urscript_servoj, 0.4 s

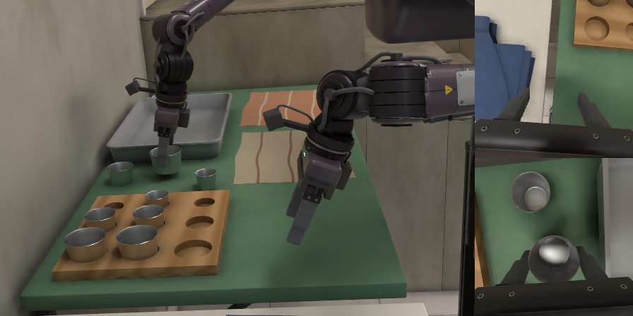R joints 74 38 -102 77 -56 -15 126, 567 -216 51, 22 0 -98, 1 -100 0, 70. L joints -47 -3 24 143 -56 -63 42, 279 263 113, 39 0 -92, 0 -100 0, 75. Torso joints 837. Base. Camera 272 1133 556, 9 -93 -36, -99 -7 -8
servoj([1.2958, 0.6576, -1.7766, 1.3454, -0.9810, -0.2654, 2.2073]) # right
rq_move(94) # right
servoj([-0.8153, -0.0462, 0.4270, 2.4887, -0.9778, -1.1061, 0.7308]) # left
rq_move(81) # left
set_torso([0.837])
set_base([0.000, 0.000, 0.0000])

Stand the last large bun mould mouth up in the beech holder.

servoj([1.3487, 0.6575, -1.7183, 1.4550, -1.1034, -0.2911, 2.2947]) # right
rq_move(100) # right
servoj([-0.8126, -0.0477, 0.4294, 2.4878, -0.9834, -1.1063, 0.7331]) # left
set_base([0.000, 0.000, -0.0002])
